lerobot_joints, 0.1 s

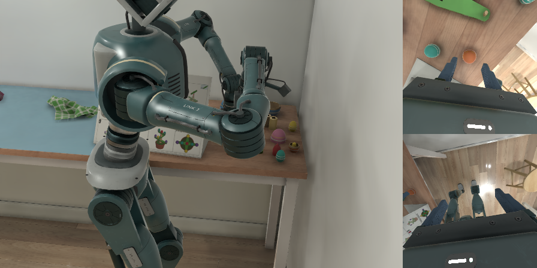R joints 92 40 -77 125 100 -101 86, 340 -122 1106, 1 0 -100, 0 -100 0, 110. L joints 89 69 -124 127 -117 62 -99, 323 288 874, 7 2 -100, 27 -96 0, 57. Torso joints 464. Base. Camera 230 -1287 1708, -1 88 -47, 100 3 3
{"right_j1.pos": 92.1, "right_j2.pos": 39.9, "right_j3.pos": -76.6, "right_j4.pos": 125.1, "right_j5.pos": 99.6, "right_j6.pos": -101.2, "right_j7.pos": 86.3, "right_grip.pos": 100, "left_j1.pos": 88.7, "left_j2.pos": 69.2, "left_j3.pos": -123.8, "left_j4.pos": 127.0, "left_j5.pos": -117.5, "left_j6.pos": 62.2, "left_j7.pos": -98.7, "left_grip.pos": 52, "t1.pos": 463.5, "forward.pos": 0.0, "left.pos": 0.0, "turn_left.pos": 0.0}

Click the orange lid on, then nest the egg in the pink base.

{"right_j1.pos": 92.1, "right_j2.pos": 39.9, "right_j3.pos": -76.6, "right_j4.pos": 125.1, "right_j5.pos": 99.6, "right_j6.pos": -101.2, "right_j7.pos": 86.3, "right_grip.pos": 100, "left_j1.pos": 88.1, "left_j2.pos": 68.8, "left_j3.pos": -123.9, "left_j4.pos": 126.5, "left_j5.pos": -118.0, "left_j6.pos": 61.7, "left_j7.pos": -98.5, "left_grip.pos": 52, "t1.pos": 463.5, "forward.pos": 0.0, "left.pos": 0.0, "turn_left.pos": 0.0}
